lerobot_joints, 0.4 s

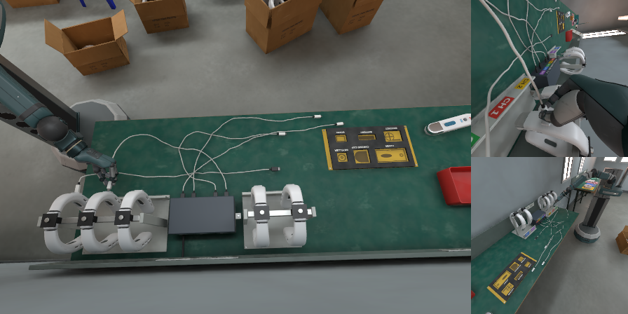R joints 55 70 57 0 -56, 505 -672 177, -16 -64 -75, 97 -23 -1, 1, tips 16 35 124, 16 58 126, 7 45 62. Torso joints 716. Base. Camera 919 -963 989, 4 33 -94, 98 -21 -3
{"j1.pos": 55.1, "j2.pos": 69.9, "j3.pos": 56.9, "j4.pos": 0.3, "j5.pos": -56.3, "grip.pos": 1, "thumb_x.pos": 15.8, "thumb_y.pos": 34.9, "thumb_z.pos": 124.2, "index_x.pos": 15.8, "index_y.pos": 57.6, "index_z.pos": 125.7, "middle_x.pos": 6.8, "middle_y.pos": 44.9, "middle_z.pos": 62.5, "t1.pos": 716.0, "forward.pos": 0.0, "left.pos": 0.0, "turn_left.pos": 0.0}

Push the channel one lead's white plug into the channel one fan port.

{"j1.pos": 55.3, "j2.pos": 70.7, "j3.pos": 55.4, "j4.pos": 0.7, "j5.pos": -56.7, "grip.pos": 0, "thumb_x.pos": 16.1, "thumb_y.pos": 46.8, "thumb_z.pos": 120.3, "index_x.pos": 17.9, "index_y.pos": 45.0, "index_z.pos": 121.3, "middle_x.pos": 6.8, "middle_y.pos": 44.9, "middle_z.pos": 62.8, "t1.pos": 716.0, "forward.pos": 0.0, "left.pos": 0.0, "turn_left.pos": 0.0}
